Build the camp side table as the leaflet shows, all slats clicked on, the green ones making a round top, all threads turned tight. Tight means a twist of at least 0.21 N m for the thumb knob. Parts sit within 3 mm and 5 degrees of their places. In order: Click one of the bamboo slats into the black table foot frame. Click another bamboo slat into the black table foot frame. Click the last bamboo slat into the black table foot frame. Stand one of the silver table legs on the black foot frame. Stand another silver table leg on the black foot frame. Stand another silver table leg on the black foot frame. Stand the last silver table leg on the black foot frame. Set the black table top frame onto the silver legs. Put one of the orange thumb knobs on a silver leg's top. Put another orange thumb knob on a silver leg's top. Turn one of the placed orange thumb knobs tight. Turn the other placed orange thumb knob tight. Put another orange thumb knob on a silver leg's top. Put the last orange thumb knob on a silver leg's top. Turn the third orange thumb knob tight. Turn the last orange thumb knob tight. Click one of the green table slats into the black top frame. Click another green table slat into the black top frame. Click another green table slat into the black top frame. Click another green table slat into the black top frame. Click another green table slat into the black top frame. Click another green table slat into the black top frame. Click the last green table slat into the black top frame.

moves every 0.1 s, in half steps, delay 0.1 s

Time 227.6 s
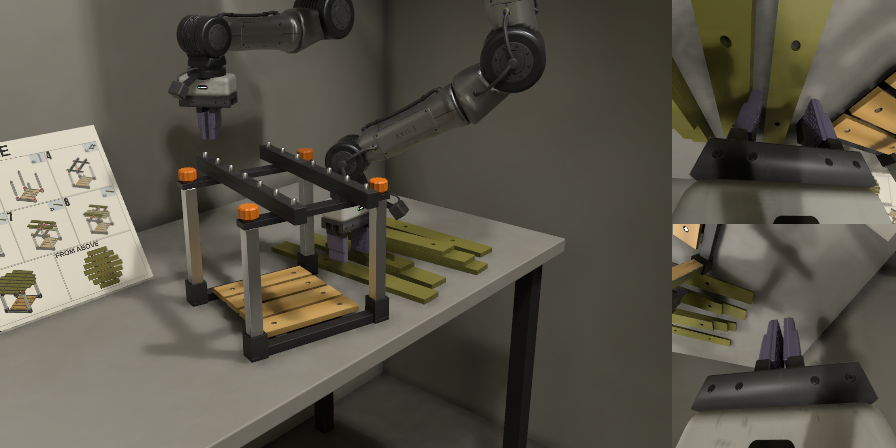C520 R444582595500600500402500517005e496533658 L507633573500600500433500425051e571540554

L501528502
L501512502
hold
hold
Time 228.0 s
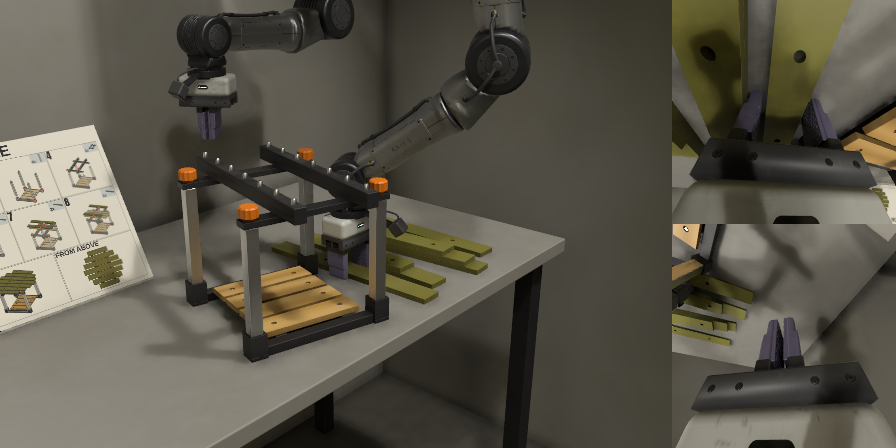C520 R444582595500600501402500517005e496533658 L507641573500600501433501426051e566541555

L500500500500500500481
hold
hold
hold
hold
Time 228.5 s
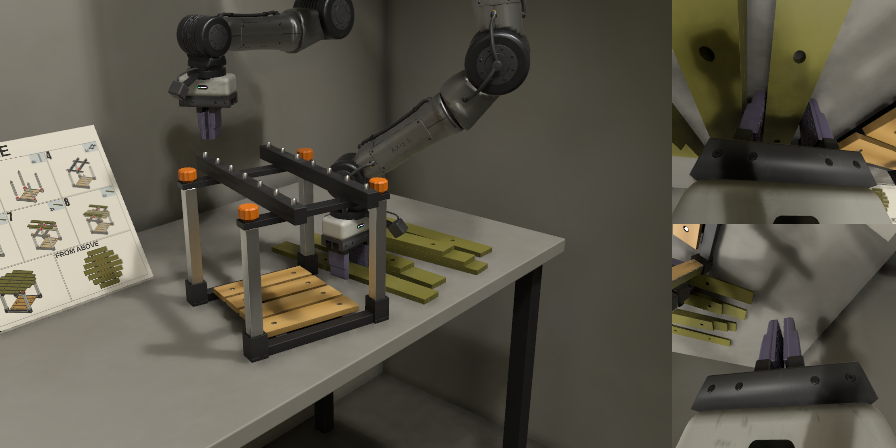C520 R444582595500600500402500517005e496533658 L507641573500600501433501426042e566541555

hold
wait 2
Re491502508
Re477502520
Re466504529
